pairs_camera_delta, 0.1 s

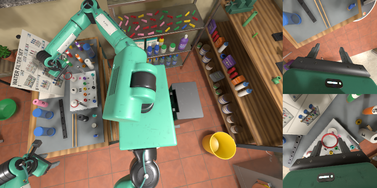R -525 -132 891, -2 30 95, 48 -84 27, 58. L -461 337 640, 2 31 95, 91 40 -15, 69. Base. Camera 1836, -1 -31 -95

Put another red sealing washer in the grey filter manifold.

R: position x=+9 y=+52 z=+3 rotation rx=-0.7 ry=+0.5 rz=-0.9 grip=-5 | L: position x=-1 y=+2 z=-1 rotation rx=-0.2 ry=+0.1 rz=+0.0 | base forward=+0 left=+0 turn_left=+0.0
